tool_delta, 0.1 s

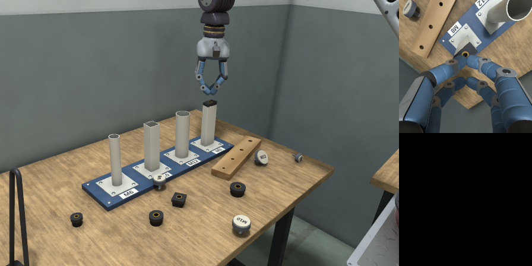R 49 306 936, 0 100 -3, -100 0 -9, 0, tips 18 -5 147, 18 8 147, -18 7 147, -18 -7 147. Base. Camera 1261, 2 44 90, 100 -6 0

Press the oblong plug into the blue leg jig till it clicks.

R500500501500497498500t500505498i500494497m500495498r500505498
